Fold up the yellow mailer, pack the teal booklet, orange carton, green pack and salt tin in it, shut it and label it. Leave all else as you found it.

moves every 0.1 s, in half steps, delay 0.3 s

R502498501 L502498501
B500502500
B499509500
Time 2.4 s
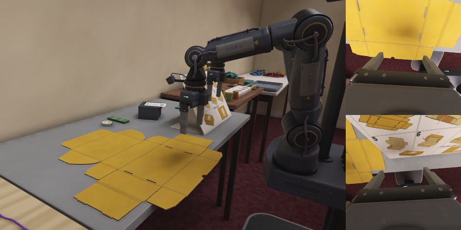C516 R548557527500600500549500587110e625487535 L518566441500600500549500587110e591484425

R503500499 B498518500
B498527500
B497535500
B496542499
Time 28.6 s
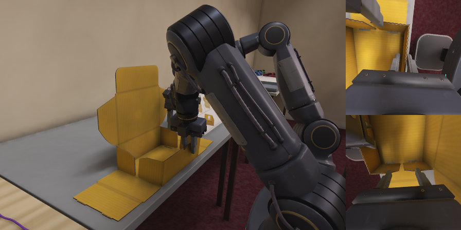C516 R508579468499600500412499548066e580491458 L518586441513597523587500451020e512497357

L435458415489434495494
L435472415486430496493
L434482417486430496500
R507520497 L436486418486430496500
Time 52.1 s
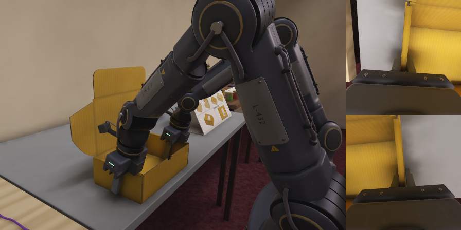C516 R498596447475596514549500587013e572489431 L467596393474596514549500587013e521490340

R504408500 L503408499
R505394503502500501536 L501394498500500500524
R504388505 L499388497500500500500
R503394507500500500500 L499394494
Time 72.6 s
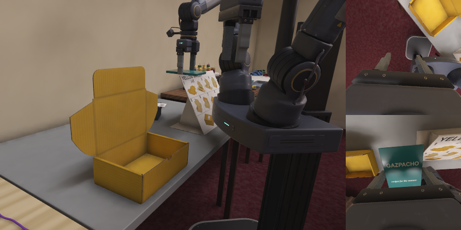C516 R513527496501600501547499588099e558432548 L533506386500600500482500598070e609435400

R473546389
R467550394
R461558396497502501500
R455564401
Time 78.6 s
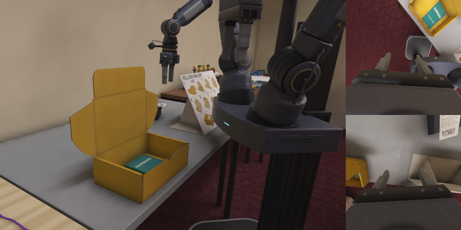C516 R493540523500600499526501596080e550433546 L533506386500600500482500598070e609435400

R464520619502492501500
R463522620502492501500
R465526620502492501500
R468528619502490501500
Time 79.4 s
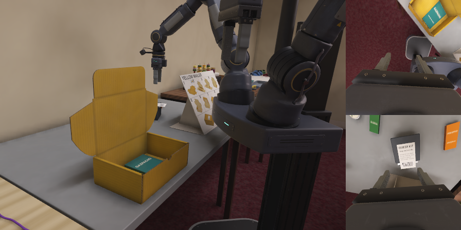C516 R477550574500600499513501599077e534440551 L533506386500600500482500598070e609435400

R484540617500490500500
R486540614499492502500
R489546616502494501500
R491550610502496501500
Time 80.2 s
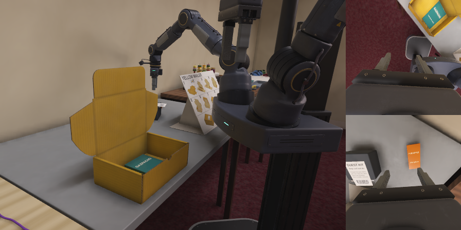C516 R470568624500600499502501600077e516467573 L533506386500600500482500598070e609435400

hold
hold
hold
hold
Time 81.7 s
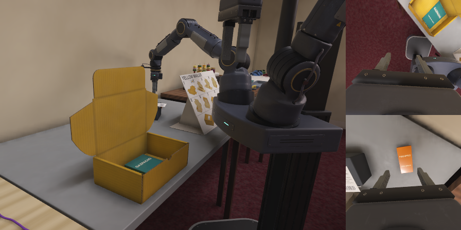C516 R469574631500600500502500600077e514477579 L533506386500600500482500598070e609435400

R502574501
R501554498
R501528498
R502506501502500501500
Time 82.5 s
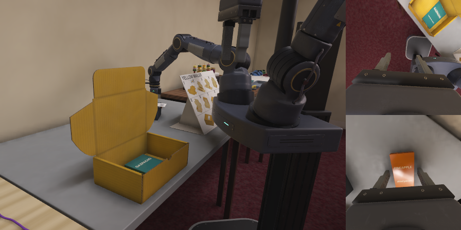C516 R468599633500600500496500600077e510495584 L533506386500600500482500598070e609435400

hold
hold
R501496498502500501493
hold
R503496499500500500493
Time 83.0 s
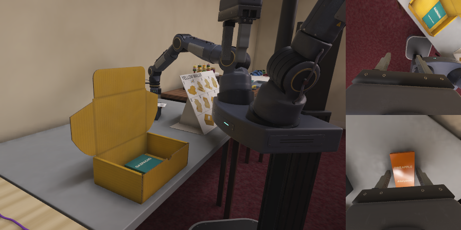C516 R469599633500600500496500600070e510495584 L533506386500600500482500598070e609435400

R502498501
R502498501500500500493
R501498498
hold
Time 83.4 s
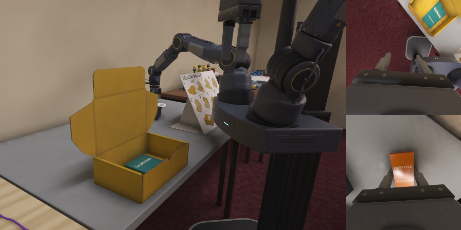C516 R469598633500600500496500600056e510495584 L533506386500600500482500598070e609435400

hold
R503498499500500500493
hold
hold
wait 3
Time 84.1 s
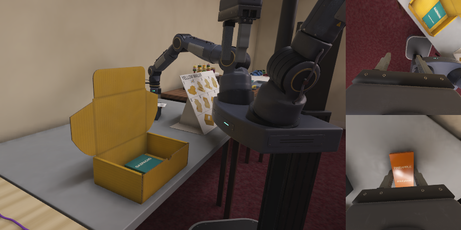C516 R468598633500600500496500600053e510495584 L533506386500600500482500598070e609435400

hold
R503488499
R503472499
R503448499
R503430492
R507422459
R512424420
R518436396500504500500
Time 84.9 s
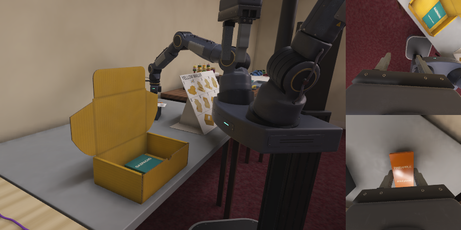C516 R469593633500600500496500600053e511491583 L533506386500600500482500598070e609435400

R519450390500506500500
R521458383498508499500
R523460384498508499500
R523462384498508499500
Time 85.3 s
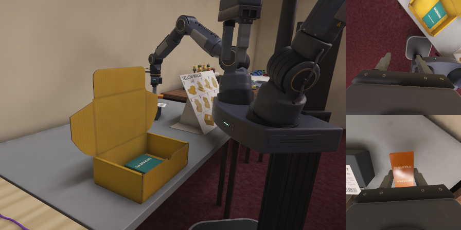C516 R470578619500600501497499600053e514471575 L533506386500600500482500598070e609435400

R523462384500508500500
R522464386500508500500
R523462384498508499500
R525464388498510499500
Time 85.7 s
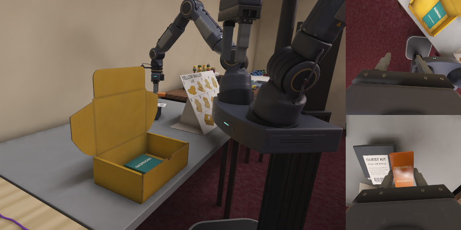C516 R475570594500600500503500600053e519455562 L533506386500600500482500598070e609435400

R527462385500510500500
R528462388500508500500
R527462385498508499500
R527462385498508499500
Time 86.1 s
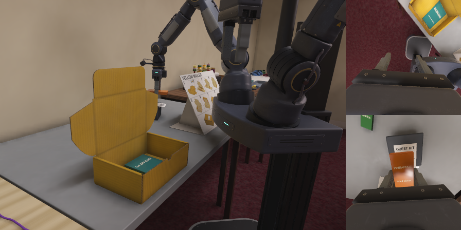C516 R479562570500600500510500599053e526444551 L533506386500600500482500598070e609435400

R527462389498508499500
R528460388498508499500
R529462389498508499500
R529464389500508500500
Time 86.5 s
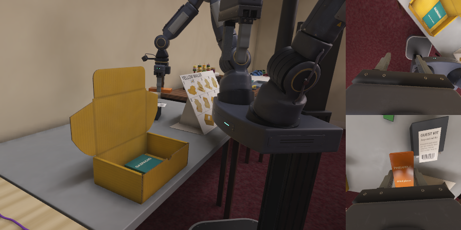C516 R484554545500600501516499599053e536436543 L533506386500600500482500598070e609435400

R527462385500510500500
R525464388498508499500
R524466386498508499500
R524470386498508499500
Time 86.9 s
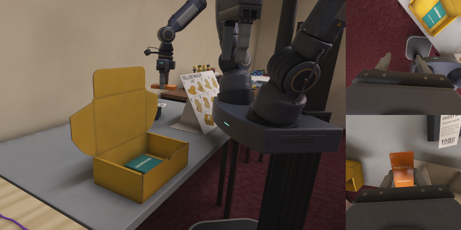C516 R490546521500600501522499598053e543433539 L533506386500600500482500598070e609435400

R523472384498510499500e498496447
R518476384500508500500
R516480380499508502500
R511486380497508501500
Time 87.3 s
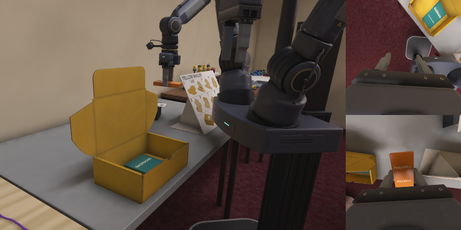C516 R495539496500600501528499596053e544432533 L533506386500600500482500598070e609435400

R507494379497508501500
R499504381500508500500
R491514381500508500500
R481526387497508501500
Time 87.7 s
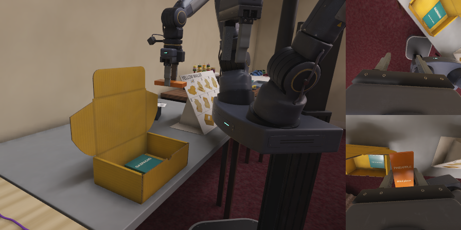C516 R498535471500600501534500594053e542432518 L533506386500600500482500598070e609435400

R473536391497508501500
R464548400497508501500
R458558405497508501500
R452566414499508502500
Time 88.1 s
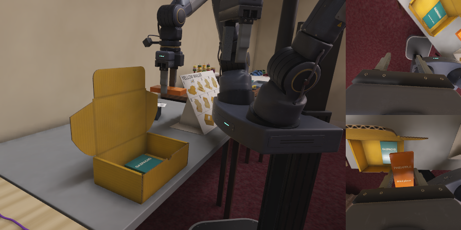C516 R496538445500600501540499592053e536438498 L533507386500600500482500598070e609435400

R450572422499508502500
R446580428499506502500
R445582437
R451578453
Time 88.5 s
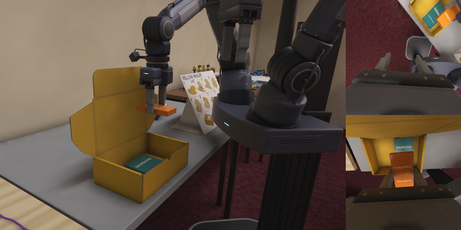C516 R488550424500600501545499589053e528452478 L533507386500600500482500598070e609435400

R462570467
R477544483
hold
hold
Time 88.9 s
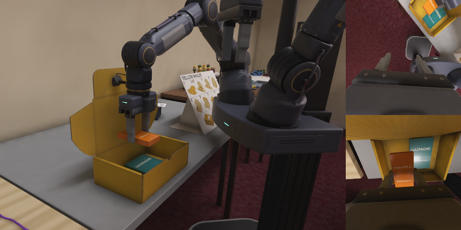C516 R477567410500600501548499588053e520474465 L533507386500600500482500598070e609435400

hold
hold
R499498502
hold
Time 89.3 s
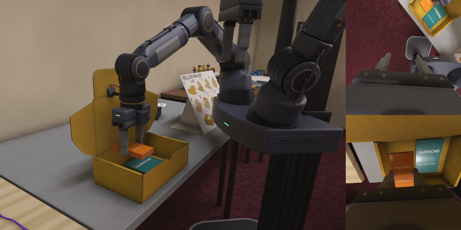C516 R474573407500600501548500588053e518480463 L533506386500600500482500598070e610435400

R495514504498502499500
R487544506498504499500
R487572506
R493590503
R499586502
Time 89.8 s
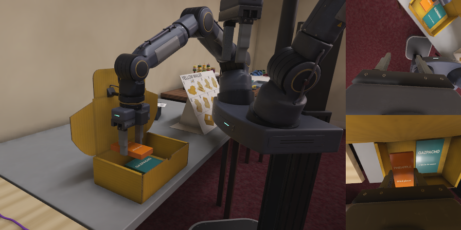C516 R473574407500600500548500588053e517481463 L533507386500600500482500598070e609435400

R501570503
R501542503499502502512
R503518502
hold
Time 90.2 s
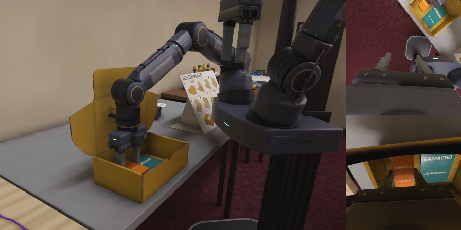C516 R471592408501600500549499587053e514493460 L533507386500600500482500598070e609435400

hold
hold
hold
hold
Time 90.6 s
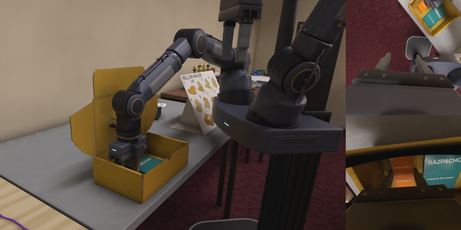C516 R472598408500600500550500586060e513497459 L533507386500600500482500598070e610435400

hold
hold
R501498503
R500498504
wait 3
R501468503
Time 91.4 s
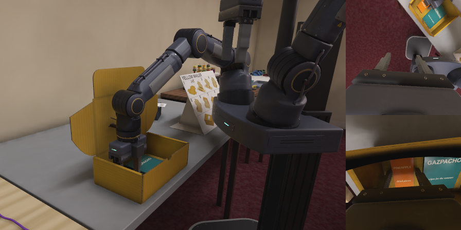C516 R471598408500600500550500587065e513497460 L533507386500600500482500598070e609435400

R501436503
R502420501
R503426502
R501426503
R504424509
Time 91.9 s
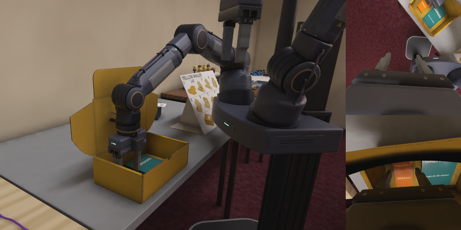C516 R471591408500600500550500587065e514492461 L533507386500600500482500598070e609435400

R522428537
R538430568
R550442590
R555452600
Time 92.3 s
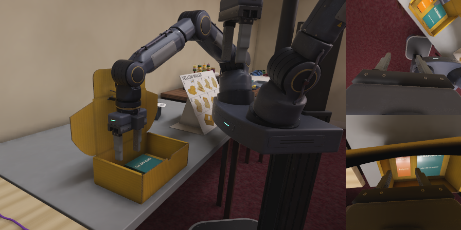C516 R471576409500600500550500587065e516481463 L533507386500600500482500598070e609435400

R558462604
R556466606
R553470604
R553470608501500498497
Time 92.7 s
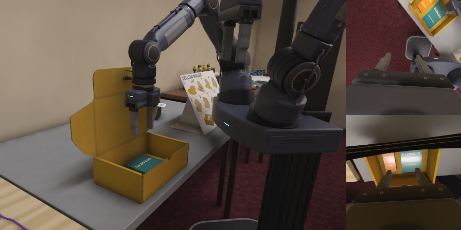C516 R481563425500600500550501587065e522459475 L533507386500600500482500598070e609435400

R548468608
R543468612
R535468614
R522470613
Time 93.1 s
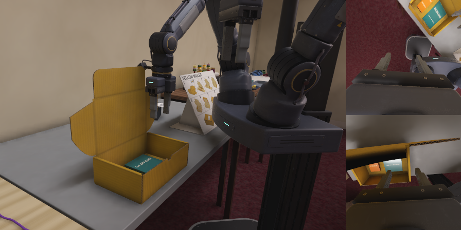C516 R492556447500600499550501587065e530444491 L533507386500600500482500598070e609435400

R503474615
R481482613
R459492611
R441502602500502500500
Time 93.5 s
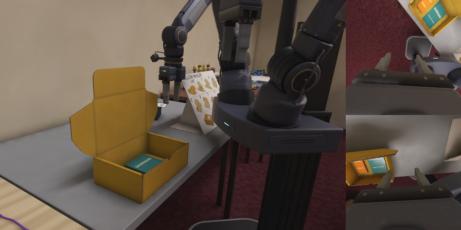C516 R500550471500600499550501587062e538434510 L533507386500600500482500598070e609435400

R428510597
R422516591
R418522586
R416526582502500501500
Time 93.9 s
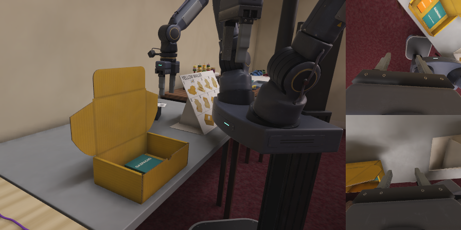C516 R492548494500600499550501586062e538433524 L533506386500600500482500598070e609435400

R414528581
R415528576
R416530575
R413534575
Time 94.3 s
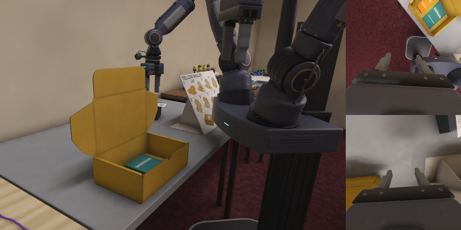C516 R475552513501600499551500586062e527438528 L533506386500600500482500598070e609435400

R415534572
R412536573
R417538569
R421542566
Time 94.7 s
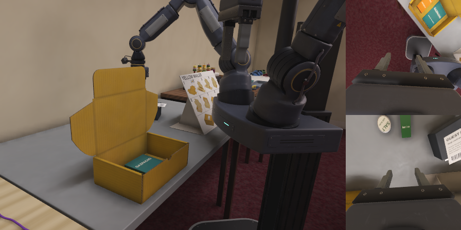C516 R456559529501600499551500586062e513447531 L533506386500600500482500598070e609435400

R430544555
R445542543
R468528525
hold
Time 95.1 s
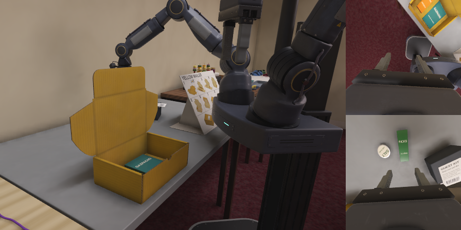C516 R438568544501600499551500586062e500463537 L533506386500600500482500598070e610435400

hold
R503496499
hold
hold
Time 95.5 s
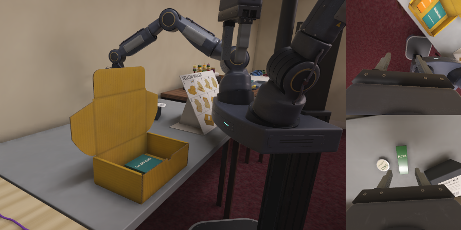C516 R430574551501600499551500586062e494472539 L533506386500600500482500598070e610435400

hold
R501498498
hold
R502498497
R501498498
hold
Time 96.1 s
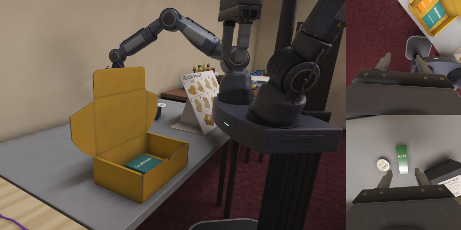C516 R430574551500600499551500586062e494472539 L533506386500600500482500598070e610435400

R502498501500502500500
R503504499
R501534498502498501500
R498566499
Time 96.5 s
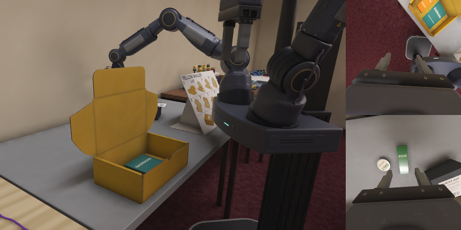C516 R430574550500600499551500586062e494472539 L533506386500600500482500598070e610435400

R498586499
R500586500
R502572501
R502554501
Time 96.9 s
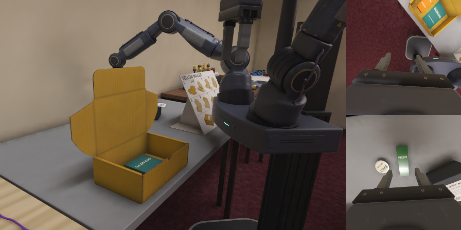C516 R430581550500600500550500586062e492476539 L533506386500600500482500598070e610435400

R502528501
hold
hold
R503498499500498500493
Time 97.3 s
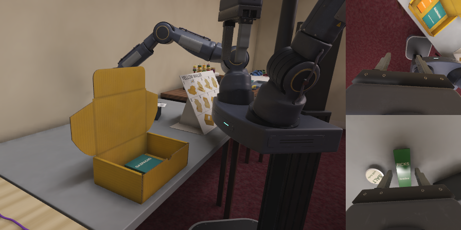C516 R429597550500600500551500586062e488487539 L533506386500600500482500598070e610435400

hold
hold
hold
R502498501500500500493
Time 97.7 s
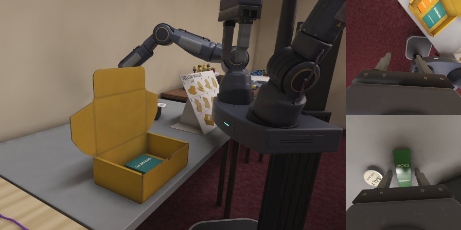C516 R429599550500600500550500587062e487488539 L533506386500600500482500598070e610435400

hold
R503498499500500500493
hold
R500498500500500500493
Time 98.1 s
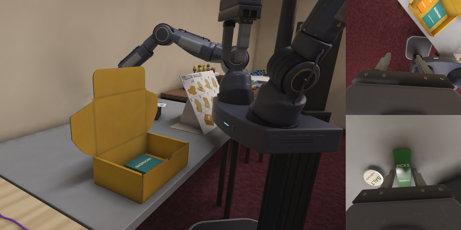C516 R429599550500600500550500587049e487488539 L533506386500600500482500598070e610435400

hold
R502498501500500500493
R503498499
R503498499499500502493
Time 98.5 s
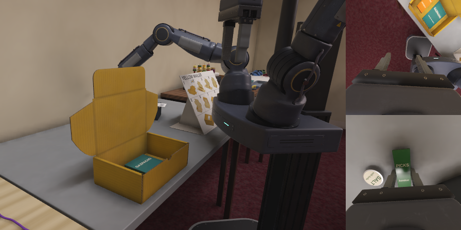C516 R429599550500600500550500587039e487488539 L533506386500600500482500598070e610435400

hold
hold
hold
R500488500
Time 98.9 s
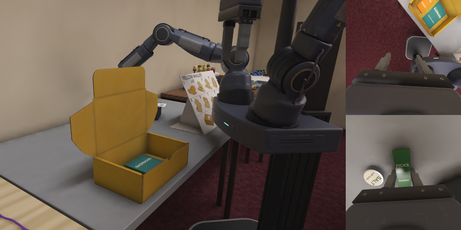C516 R429598550500600500550500587039e487488539 L533506386500600500482500598070e610435400

R500472500
R502448501
R506430494
R522418469
R541420438
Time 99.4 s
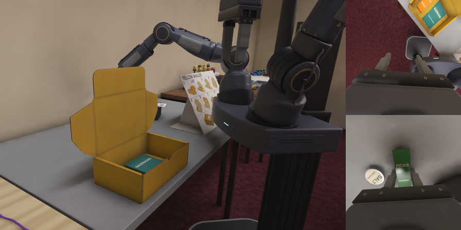C516 R429596550500600500550500587039e488486539 L533506386500600500482500598070e610435400

R558430418
R571444410501500498500
R577454411
R580458413
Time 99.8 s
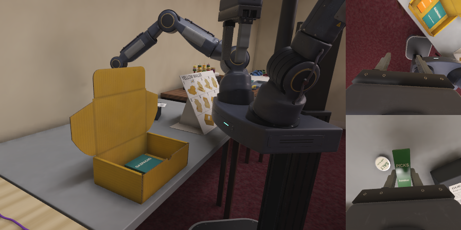C516 R433580544499600500550501587039e494472536 L533506386500600500482500598070e610435400

R588462416
R594464422
R595466427
R597466431
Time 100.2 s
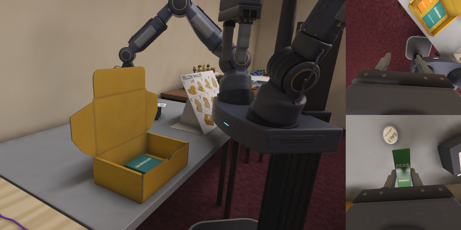C516 R449570524499600500550500587039e504456527 L533506386500600500482500598070e609435400

R599468432
R601470433
R599472432
R599474428
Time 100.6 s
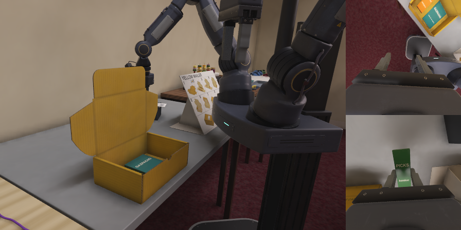C516 R469563508499600500550500587039e518444520 L533506386500600500482500598070e609435400

R594478422
R587480413
R569486404
R553492392
